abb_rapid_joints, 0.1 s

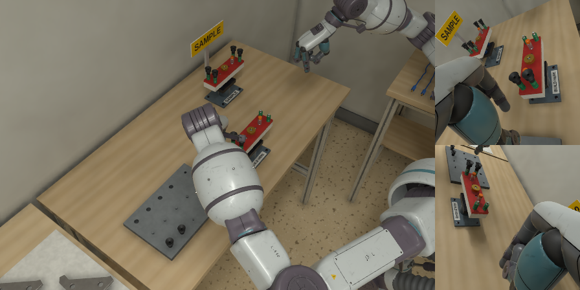R joints 126 42 -62 110 94 -80 11, 680 -36 238, 0 0 -100, 52 86 0, 0, tips 29 54 100, 26 60 154, 9 55 93. L joints -12 101 65 103 119 -72 -31, 657 434 197, -1 2 -100, -59 81 2, 20, tips 21 -30 153, 23 -86 155, 9 -54 93. Torso joints 282. Camera 92 997 1123, 47 -47 -75, -71 -71 0
T_ROB_R: MoveAbsJ [126.4,41.7,-61.9,109.9,93.6,-80.0,10.9], vmax, fine, tool0;
T_ROB_R: g_MoveTo 0.0;
T_ROB_R: Set_thumb [29.4,54.5,100.0];
T_ROB_R: Set_index [25.9,60.2,153.9];
T_ROB_R: Set_middle [8.6,54.5,93.0];
T_ROB_L: MoveAbsJ [-12.0,101.2,64.6,102.9,118.7,-72.4,-30.8], vmax, fine, tool0;
T_ROB_L: g_MoveTo 20.0;
T_ROB_L: Set_thumb [21.3,-29.6,153.3];
T_ROB_L: Set_index [22.8,-85.8,155.1];
T_ROB_L: Set_middle [8.6,-54.2,92.8];
Set_torso [282.3];

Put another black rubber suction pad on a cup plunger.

T_ROB_R: MoveAbsJ [126.4,41.6,-62.0,109.9,93.6,-80.1,10.9], vmax, fine, tool0;
T_ROB_R: Set_thumb [29.6,55.0,100.6];
T_ROB_R: Set_index [26.1,58.9,153.5];
T_ROB_R: Set_middle [8.3,54.1,92.5];
T_ROB_L: MoveAbsJ [-11.5,96.4,63.1,102.8,116.0,-72.4,-31.4], vmax, fine, tool0;
T_ROB_L: g_MoveTo 20.2;
T_ROB_L: Set_thumb [21.1,-29.7,153.3];
T_ROB_L: Set_index [22.7,-85.7,155.0];
T_ROB_L: Set_middle [8.6,-54.2,92.9];
